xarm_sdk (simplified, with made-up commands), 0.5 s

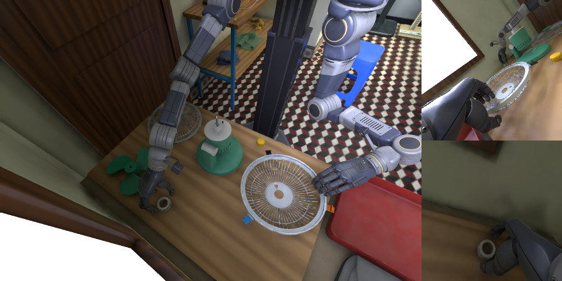R 738 -57 43, 7 24 -97, 97 -25 0, 60, tips 15 9 124, 24 84 125, 6 84 125, -10 41 66, -21 39 60. L 409 358 64, 40 -33 -86, -66 55 -52, 40, tips 15 -20 124, 21 -74 125, 4 -74 125, -12 -75 122, -27 -77 109. Base. Camera 788 240 686, -44 -38 -82, -56 82 -8
right.set_servo_cartesian([737.8, -57.0, 42.9, 179.8, -14.4, 75.4])
right.set_gripper_position(528)
right.move_thumb(15.0, 9.4, 124.4)
right.move_index(23.6, 84.0, 125.3)
right.move_middle(5.9, 84.1, 125.4)
right.move_ring(-10.0, 40.6, 66.4)
right.move_little(-20.8, 38.9, 59.6)
left.set_servo_cartesian([409.0, 358.1, 64.0, -148.9, 0.1, -129.6])
left.set_gripper_position(350)
left.move_thumb(15.2, -19.5, 124.2)
left.move_index(21.0, -74.0, 125.3)
left.move_middle(4.1, -74.2, 124.9)
left.move_ring(-12.4, -75.4, 121.7)
left.move_little(-27.3, -77.1, 109.4)
base.move(0.0, 0.0, 0.0)

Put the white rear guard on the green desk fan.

right.set_servo_cartesian([738.0, -57.3, 28.0, 179.8, -14.4, 75.4])
right.set_gripper_position(532)
right.move_thumb(15.1, 8.9, 124.3)
right.move_index(23.6, 84.1, 125.3)
right.move_middle(6.0, 83.9, 125.4)
right.move_ring(-10.2, 40.0, 66.2)
right.move_little(-21.0, 38.8, 59.9)
left.set_servo_cartesian([420.8, 348.5, 38.3, -149.1, 0.2, -129.6])
left.set_gripper_position(236)
left.move_thumb(15.3, -26.7, 124.3)
left.move_index(20.9, -68.5, 125.3)
left.move_middle(4.2, -70.5, 125.9)
left.move_ring(-12.4, -67.3, 121.7)
left.move_little(-27.4, -68.5, 109.4)
